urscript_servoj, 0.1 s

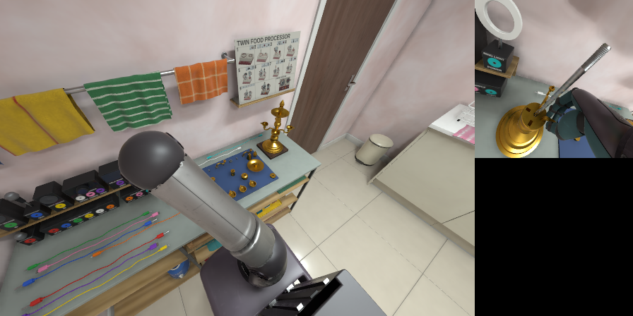R joints -39 40 -25 104 -33 9 78, 585 138 987, 3 11 -99, 93 -36 -1, 4, tips 15 36 125, 24 55 125, 6 54 126, -11 43 56, -22 42 51. Torso joints 770. Base. Camera 10 114 1655, 58 -35 -74, -52 -86 0
servoj([-0.6776, 0.6928, -0.4385, 1.8189, -0.5696, 0.1614, 1.3557])
rq_move(246)
set_thumb([0.015, 0.036, 0.125])
set_index([0.024, 0.055, 0.125])
set_middle([0.006, 0.054, 0.126])
set_ring([-0.011, 0.043, 0.056])
set_little([-0.022, 0.042, 0.051])
set_torso([0.770])
set_base([0.000, 0.000, 0.0000])

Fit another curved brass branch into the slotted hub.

servoj([-0.4433, 0.6587, -0.2209, 1.8131, -0.6636, 0.0759, 1.1388])
rq_move(255)
set_thumb([0.016, 0.047, 0.122])
set_index([0.023, 0.051, 0.124])
set_middle([0.006, 0.048, 0.122])
set_little([-0.021, 0.042, 0.051])
set_base([0.000, 0.000, 0.0001])
